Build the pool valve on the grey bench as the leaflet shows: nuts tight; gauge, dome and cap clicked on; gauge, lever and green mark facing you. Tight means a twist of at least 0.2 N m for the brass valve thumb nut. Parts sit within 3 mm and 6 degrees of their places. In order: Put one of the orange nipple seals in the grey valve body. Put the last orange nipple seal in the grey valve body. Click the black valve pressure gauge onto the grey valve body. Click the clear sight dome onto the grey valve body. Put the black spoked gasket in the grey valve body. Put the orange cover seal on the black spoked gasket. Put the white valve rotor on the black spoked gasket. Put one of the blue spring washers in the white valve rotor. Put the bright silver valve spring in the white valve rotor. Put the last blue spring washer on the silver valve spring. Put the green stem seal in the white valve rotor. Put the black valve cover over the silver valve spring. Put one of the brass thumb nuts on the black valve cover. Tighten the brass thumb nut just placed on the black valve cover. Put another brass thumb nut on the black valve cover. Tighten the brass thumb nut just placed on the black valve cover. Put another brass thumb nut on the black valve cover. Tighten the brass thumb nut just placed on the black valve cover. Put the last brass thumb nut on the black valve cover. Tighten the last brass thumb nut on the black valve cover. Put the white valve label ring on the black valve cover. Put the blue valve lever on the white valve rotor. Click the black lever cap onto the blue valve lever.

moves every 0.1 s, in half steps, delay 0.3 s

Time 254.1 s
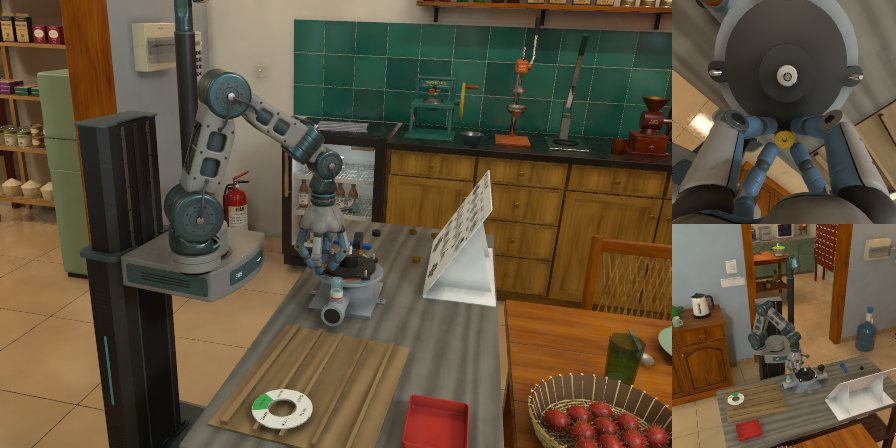C520 R497650583500600500478500402032t500475657i525500657m500525656r475500657e444543558

R500500500500378500500t500499500
R500500500500378500500i501500500
R500500500500380500500
R500500500498380500500
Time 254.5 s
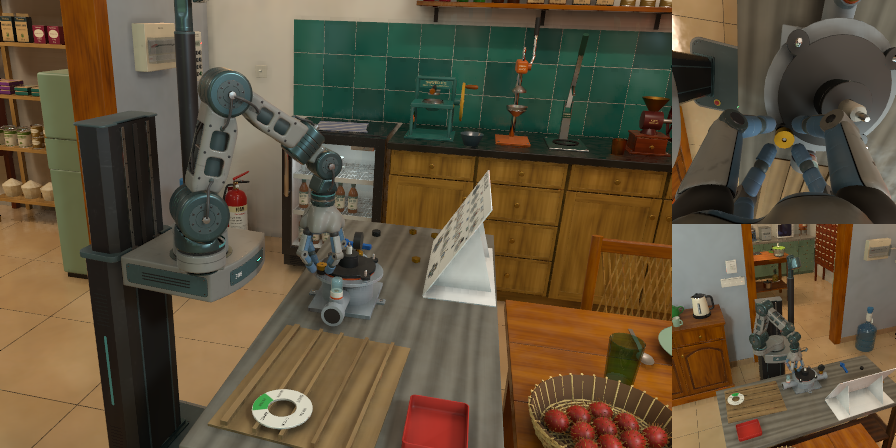C520 R497650583500600500571500429038t500472657i528500657m500528657r472500657e444543558

R500500500498378500500
R500500500500378500500
R500500500500380500500
R500500500500380500500
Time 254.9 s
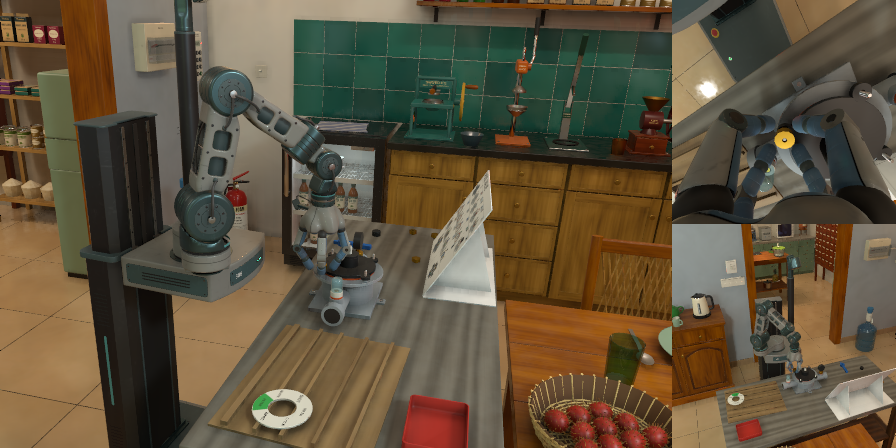C520 R497650583500600500599500511038t500471657i529500657m500529657r472500658e445542557

R500500500498378500500
R500500500498378500500
R500500500500380500500
R500500500500380500500
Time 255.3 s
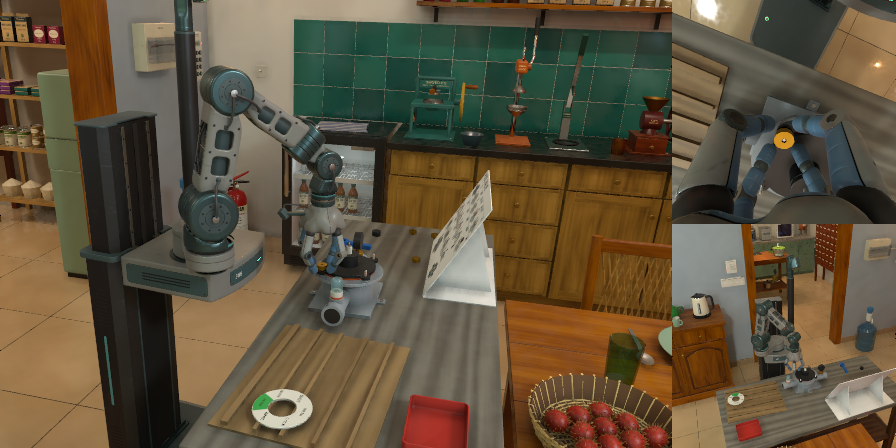C520 R497650583500600501554499584038t500471657i529500657m500529657r472500658e445542557

R500500500500380500500
R500500502498378500500
R500500500500378500500
R500500500500380500500
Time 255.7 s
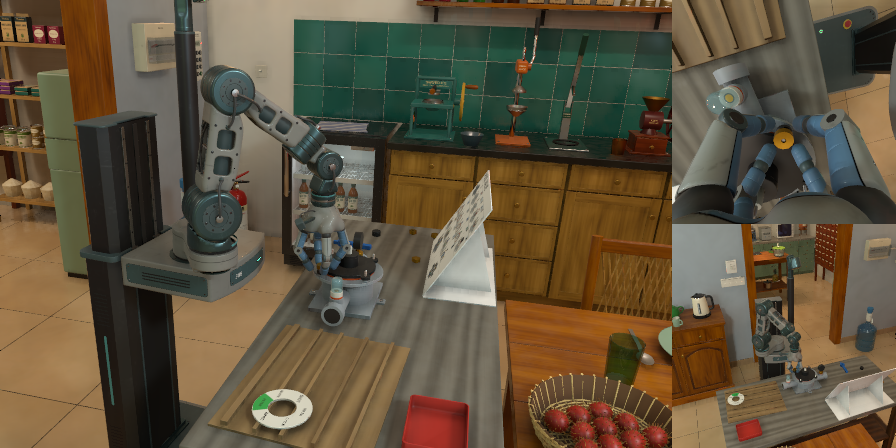C520 R497650583500600500479500598038t500471657i529500657m500529657r472500658e446541557

R500500500500380498500
R500498500500378498500
R500498500500406500500
R500500500500454500500
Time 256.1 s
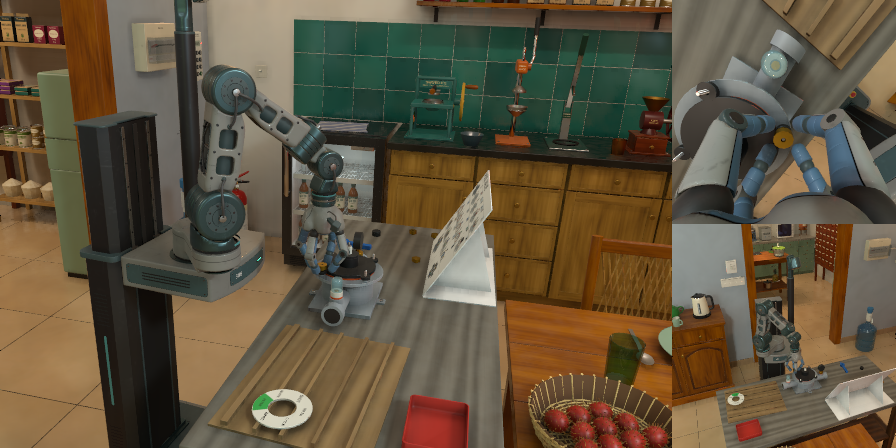C520 R497650583500600500406500535038t500471657i529500657m500529657r472500658e446541558

R500500500500488500500
hold
hold
Rt500506500i494500500m500494500r506500500
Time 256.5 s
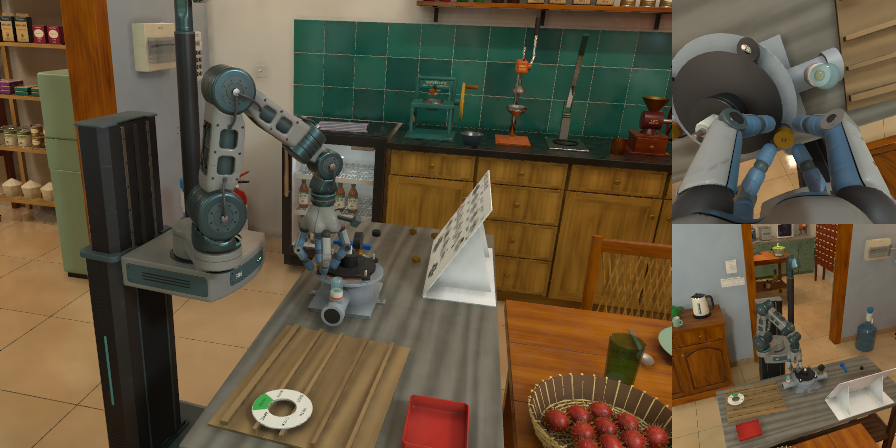C520 R497650583500600500402500481038t500471657i529500657m500529657r472500658e446541558

Rt500503499i498500499m500498499r502500499
Rt500504498i493500497m500493497r507500497
R500500500500508500500t500505500i495500500m500495500r505500500
R500500500500550500500t500504501i494500501r503500501
R500500500500594500500t500504502i497500502m500499502
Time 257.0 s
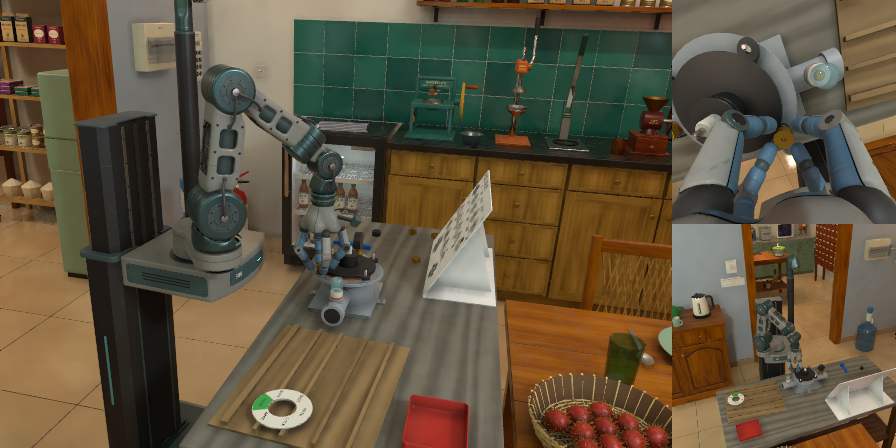C520 R497650583500600500402500482032t500475657i526500657m500526657r474500657e446541557

R500500500500616500500t500498501i502500501m500497501r504500501e496508502
R500502500500622500500t500501500i499500500m500499500r501500500
R498500500500622500500t500505497i492500496m500493497r506500497
R502500500500622500500t500509496i486500494m500489494r512500494
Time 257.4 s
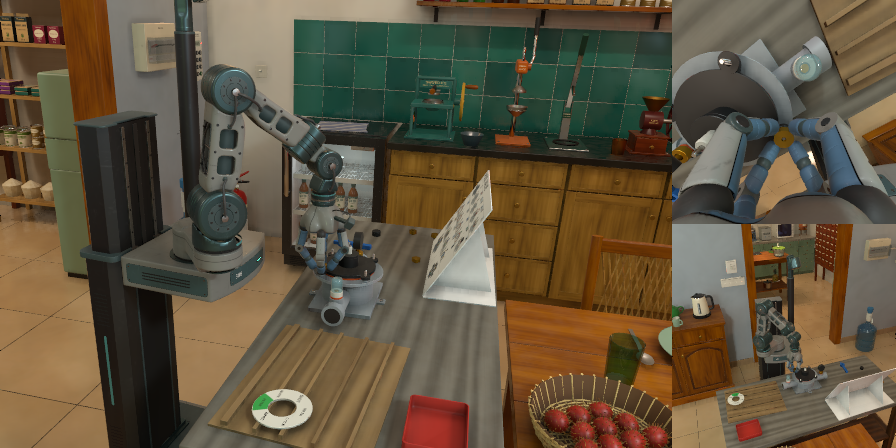C520 R497650583500600500401500517025t500478658i522500658m500522657r478500658e446541557

R500500500500622500500t500511495i484500492m500485492r516500492
R500500500500622500500r514500493
R500500500500622500500i486500493
R500498498500622500500
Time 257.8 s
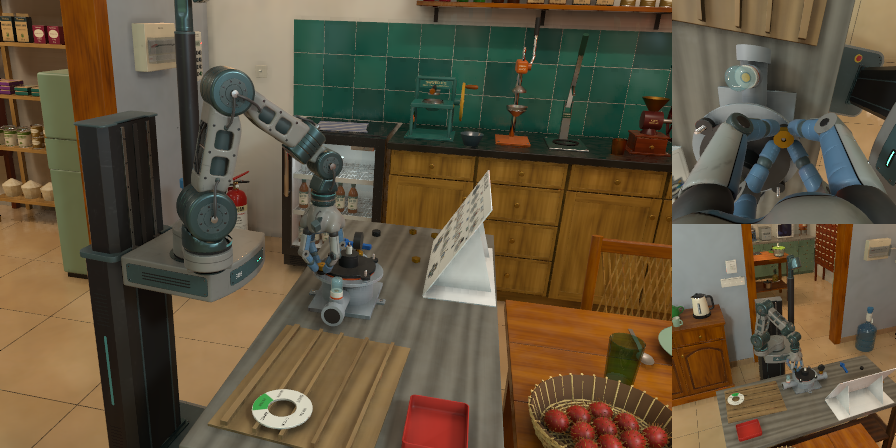C520 R497650583500600500442500581022t500479657i521500657m500520657r479500657e445542558

R500498498502622500500
R500498498502622500500
R500498498500622500500
R500498500500622500500e494506502
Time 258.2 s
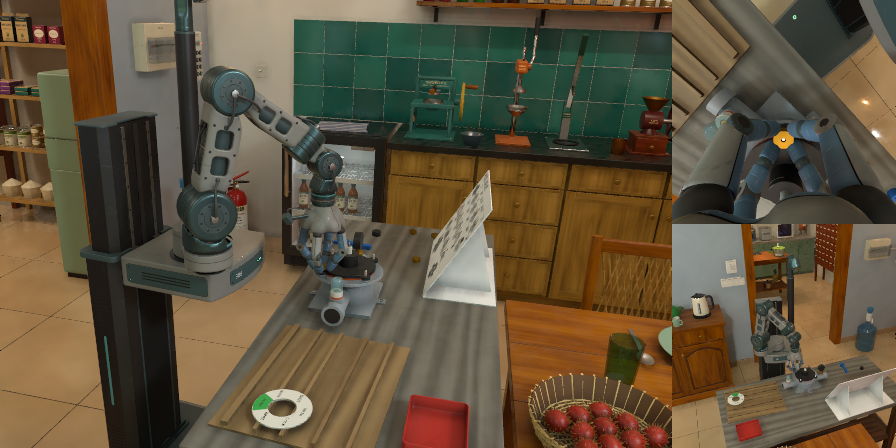C520 R497650583500600500538500593020t500480657i519500657m500519657r480500657e445542558

R498498500500622500500
R498498498500622500500
R498498500502622500500
R498498500502622500500
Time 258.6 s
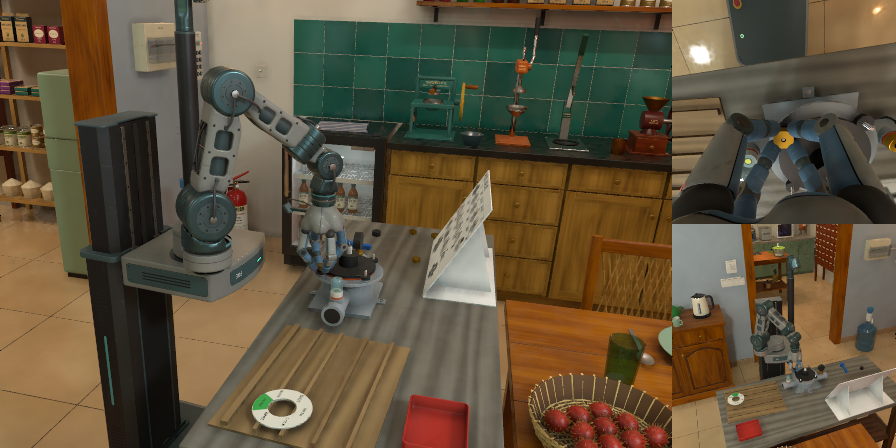C520 R497651583500600500596500528020t500480657i519500657m500519657r480500657e445542558

R498498500500620500500
R498498500500620500500
R498498500500622500500
R498498500500622500500
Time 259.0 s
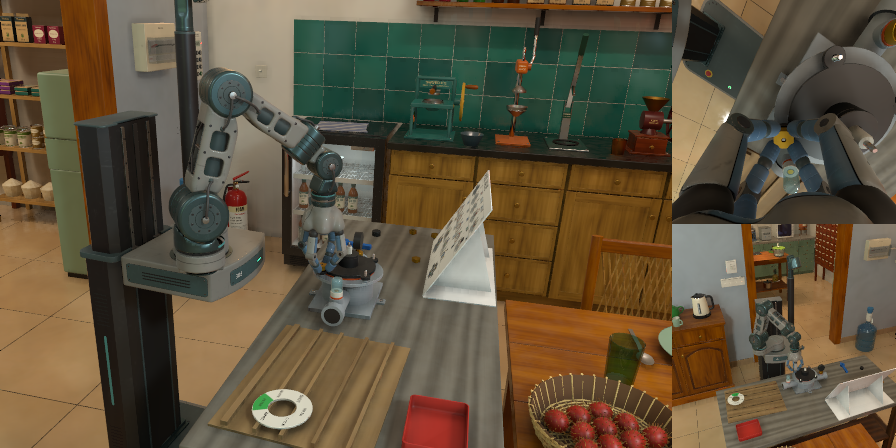C520 R497651583500600500582500443020t500480657i519500657m500519657r480500657e444543558

R498498500500622500500e492506502
R498498500500622500500
R498498500500622500500
R500498500500612500500
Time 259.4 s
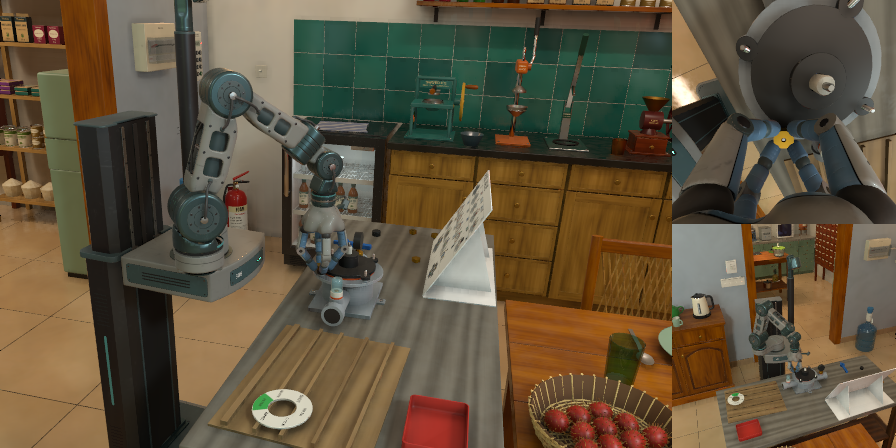C520 R497651583500600500507500400020t500480657i519500657m500519657r480500657e445543558

R500498500500572500500
hold
R500498500500504500500
Rt500506497i490501495m499491496r508501496
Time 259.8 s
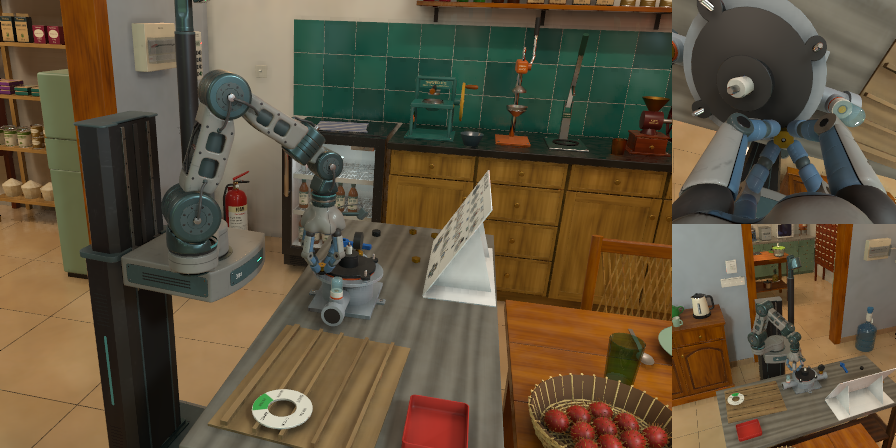C520 R497651583500600500428500431020t500480657i519500657m500519657r480500657e444544558

Ri490501495m499491496r508501496
Ri490501495m499491496r509501496
Ri490501495m499491496r509501496
R500496502i490501496m499491496r509501496
Ri490501496m499491496r509501496
Ri490501495m499491495r509501496
Ri489501495m499491495r509501496
Ri489501495m499491496r509501496
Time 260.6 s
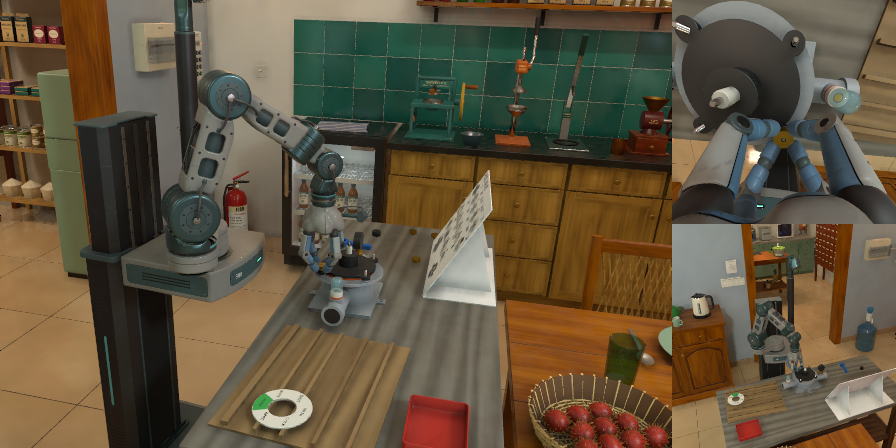C520 R497651583500600500420500440021t500480657i520500657m500519657r480500657e444544558

Rt500507497i488502494m499489495r510502495
Rt500504499i494501498m499494498r505501498
R500496500500496500500t500499500i501500500m500500499r499500500
R500496500500470500500t500498500i502500500m500502500r498500500
R500498500500424500500t500496500i504500500m500504500r496500500
R500500500500392500500t500493500i508500500m500507500r493500500
R500500500500380500500m500507500
R498500500500378500500
R500500500500378500500t500498500
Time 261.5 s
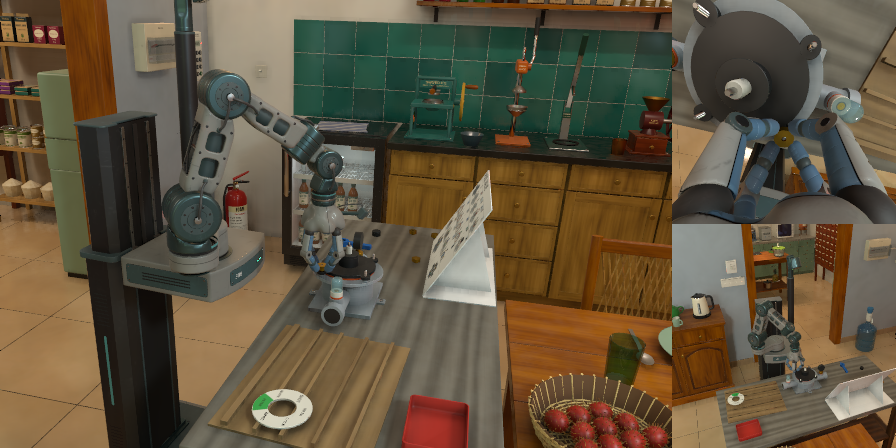C520 R497650583500600500439500421025t500478657i522500657m500522657r478500657e444544558

R500502500500380500500
R500500500500380500500
R498500500500378500500
R500500498500378500500
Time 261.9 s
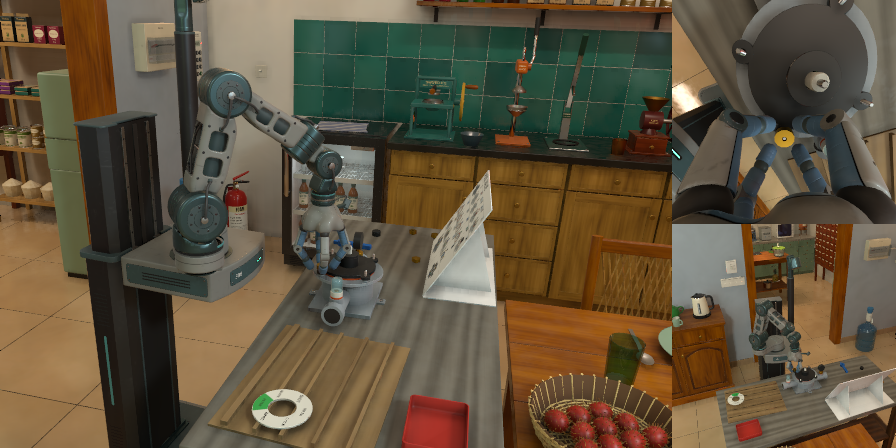C520 R497650583500600500523500403038t500472657i529500658m500528657r472500657e444543558

R500500500498380500500
R500500500498380500500
R500500500500378500500
R500500500500378502500m500500501
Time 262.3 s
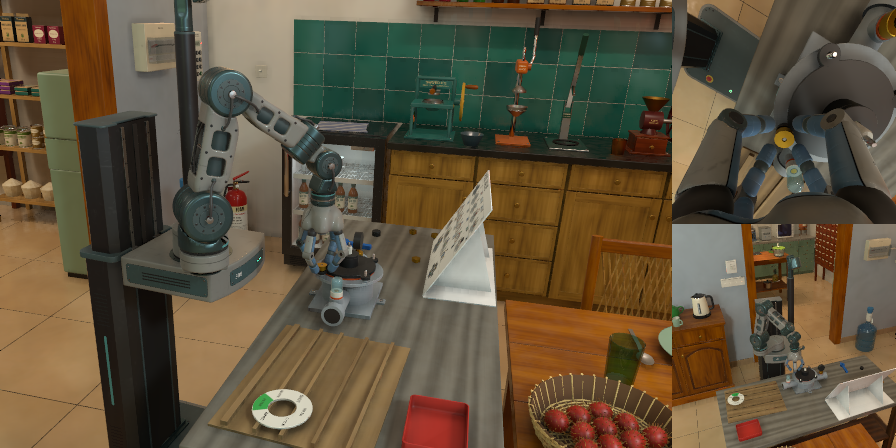C520 R497650583500600501590500457039t500471657i529500658m500529657r471500657e445542557

R500500500498380500500
R500500500500380500500
R500498500500380500500
R500500500500378500500
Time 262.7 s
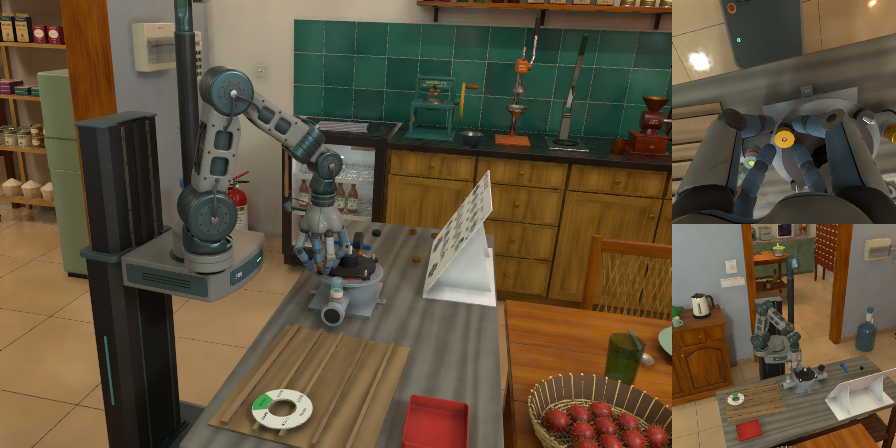C520 R497650583500600501595500532039t500471657i529500658m500529657r471500657e445542557

R500500500498378500500
R500500500500380500500
R500500500500380500500
R500500500500378500500
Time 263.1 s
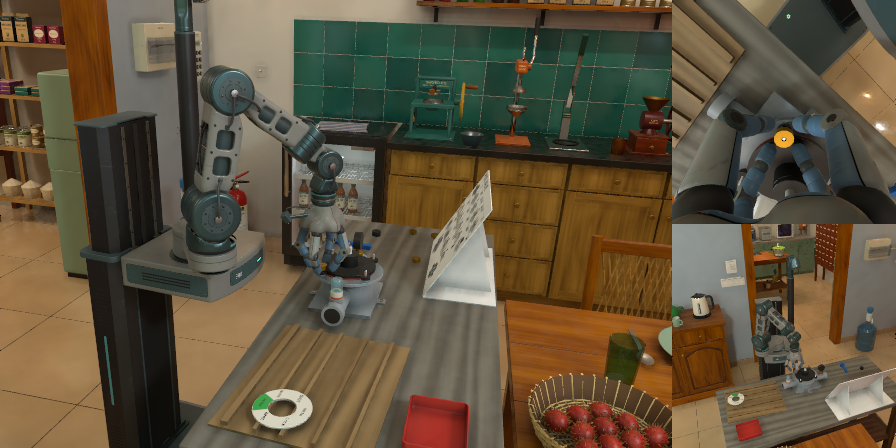C520 R497650583500600500524500597039t500471657i529500658m500529658r471500657e445542557

R500500500500378498500
R500500500500380498500
R500500500500380500500
R500500500500380500500
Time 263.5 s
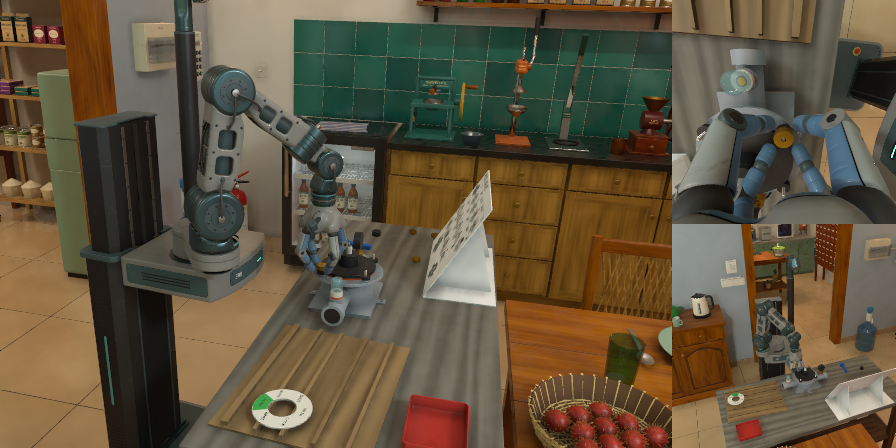C520 R497650583499600500439500579039t500471657i529500658m500529658r471500657e446541557

R500500500500406500500
R500498500500452500500
hold
hold
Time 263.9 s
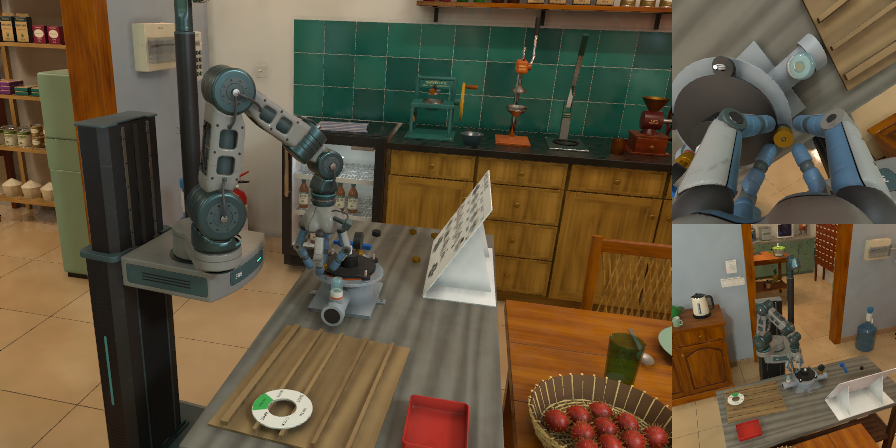C520 R497650583500600500400500503039t500471657i529500658m500529658r471500657e446541557

hold
hold
hold
R500502500
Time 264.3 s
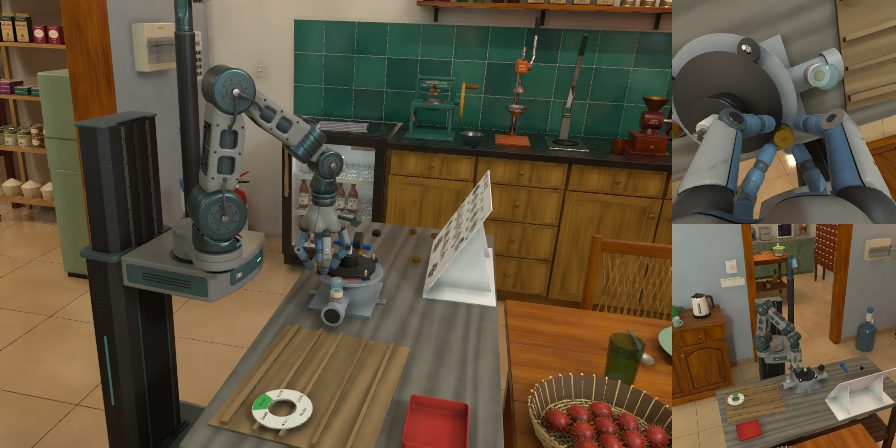C520 R497650583500600500402500482039t500471657i529500658m500529658r471500657e446541557

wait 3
Rt500511500i488500500m500488500r512500500
hold
Rt500506500i494500500m500497499r505500500
R500500500500508498500t500506497i489500495m500489495r510500495
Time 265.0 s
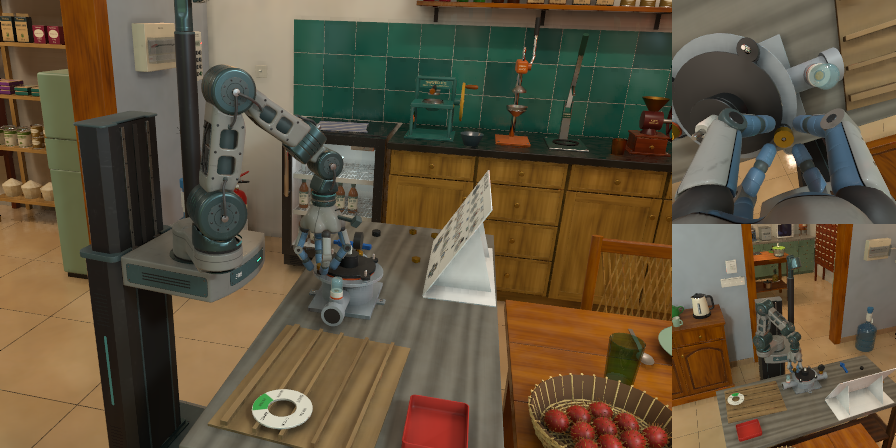C520 R497650583500600500402500482039t500471657i529500658m500529658r472500657e446541558

R500500500500548500500t500514491i477500486m500476486r523500486
R500500500500592500500t500522486i466500477m500465477r534500477
R500498500500614500500t500522486i465500476m500465476r534500476
R500498500500618500500t500521488r534500477
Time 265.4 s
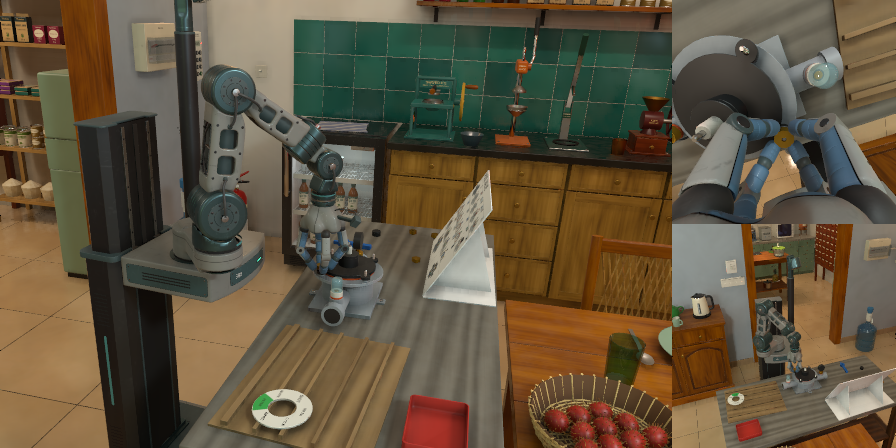C520 R497650583500600500401500488022t500480657i520500657m500520657r480500657e446541558

R500498500500618500500m500466477
R500496500500618500500
R500496500500618500500
R500498500500618500500
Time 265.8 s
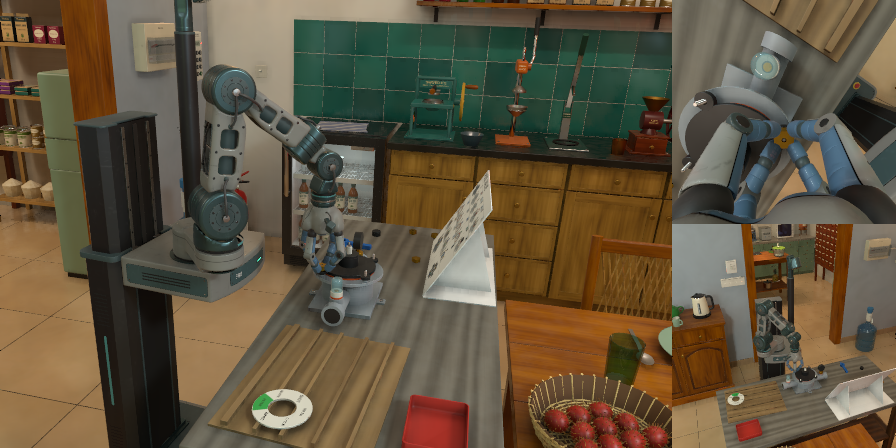C520 R497651583500600500424500565019t500481655i519500656m500519656r481500656e446541558

R500498500500618500500
R500496500500618502500
R500496500500618502500
R500496500500618500500
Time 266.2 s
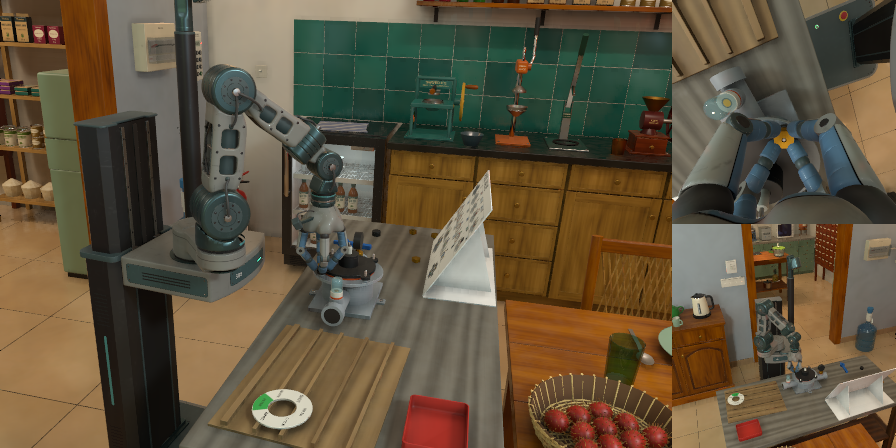C520 R497651583500600500489500599019t500481655i519500656m500519656r481500656e446541558

R500496500500618500500
R500496500500618500500
R500496500500618500500
R500496500500618500500
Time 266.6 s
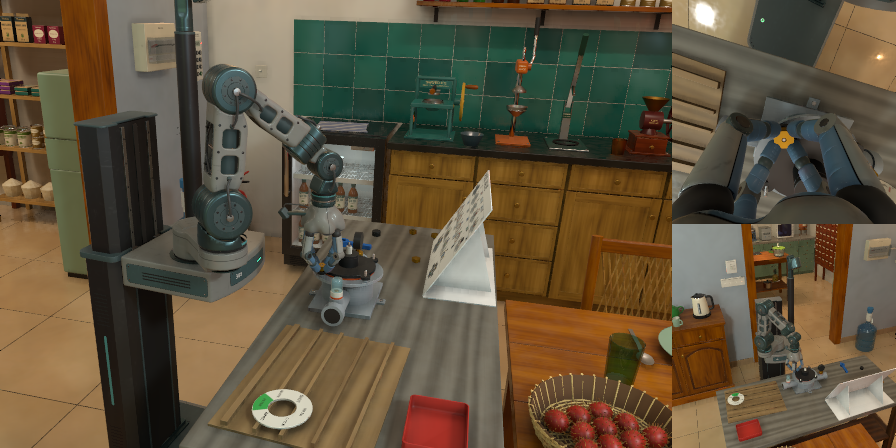C520 R497651583500600500576500565019t500481655i519500656m500519656r481500656e446541558

R500496500500618500500
R500496500500618500500
R500496500500618500500e496506496
R500496500500618500500
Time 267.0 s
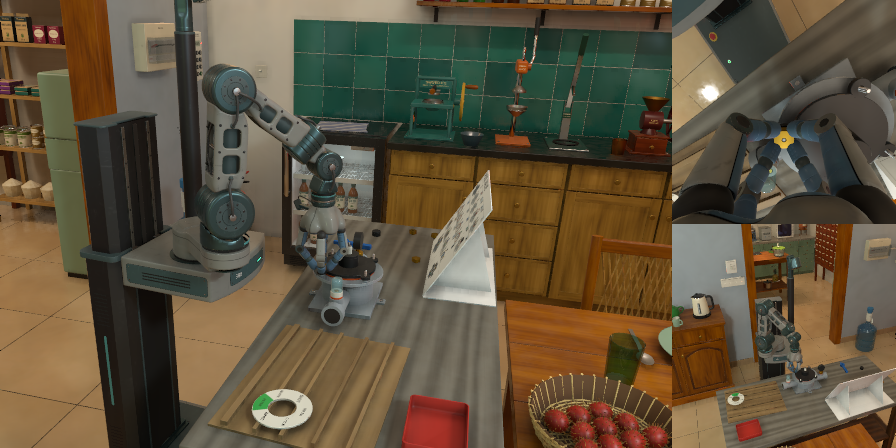C520 R497651583500600500599500484019t500481656i519500656m500519656r481500656e446541558

R500496500502618500500
R500496500502618500500
R500496500500618500500
R500496500500620500500
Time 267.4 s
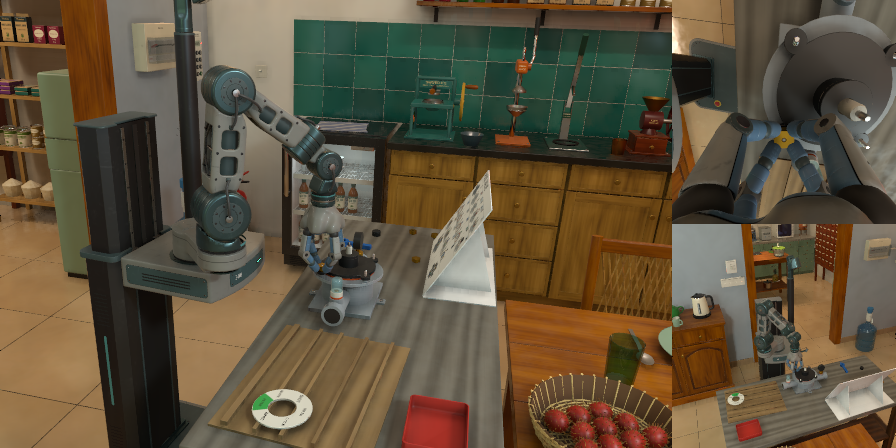C520 R497651583500600500551499414018t500481655i519500656m500519656r481500656e446541558

R500496500500620500500
R500496500500612500500
R500498500500572500500
R500498500500530500500
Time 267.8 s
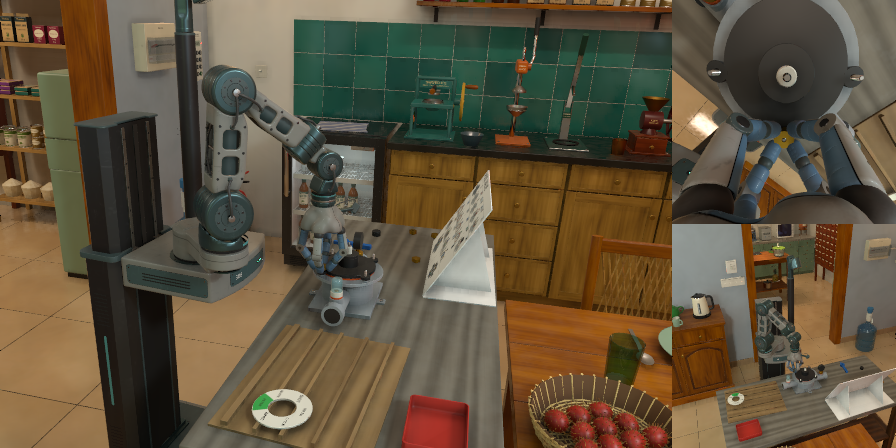C520 R497651583500600500468500405018t500481655i519500656m500519656r481500656e446541558

Re492504496
Re476522506
hold
hold
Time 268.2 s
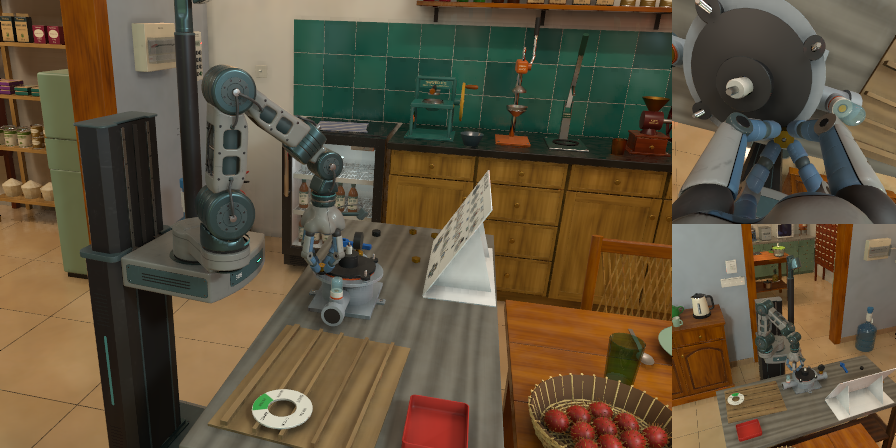C520 R497651583500600500433500426019t500481655i519500657m500519657r481500656e446541558

hold
hold
R500498500500526498500
R500498500500546500500
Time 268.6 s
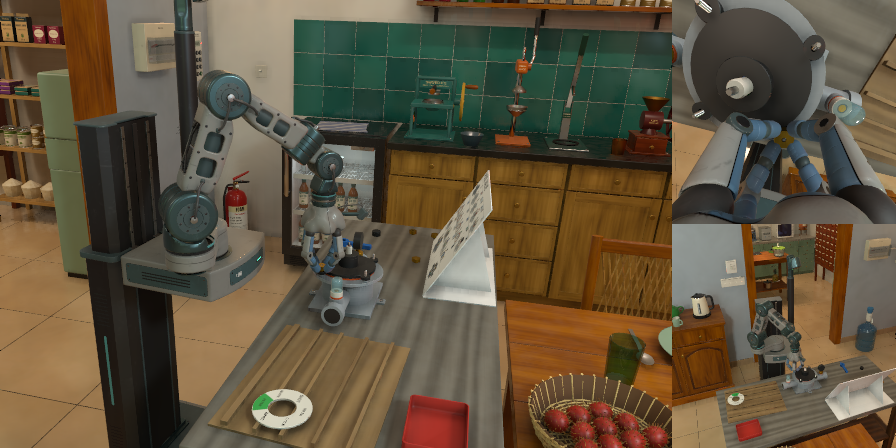C520 R497651583500600500433499426019t500481656i519500657m500519657r481500656e444544559

R500498500500538500500
hold
hold
hold
